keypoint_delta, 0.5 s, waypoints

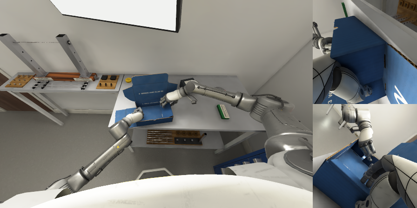R 79 643 472, -23 97 13, -96 -20 -20, 40, tips 14 22 134, 25 79 135, 6 79 135, -11 76 131. L -138 662 445, -16 39 91, -99 -1 -17, 0, tips 17 -43 133, 18 -55 135, 7 -48 68, -11 -47 60. Base. Head -6 53. Camera 1490, 0 80 60, 100 0 0

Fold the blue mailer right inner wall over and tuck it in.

R483524481520484540564508552t501512498i500493499m500496499r500496500 L498516499500480507500480507t505463480i508538477m500501500r500501500 B500500499
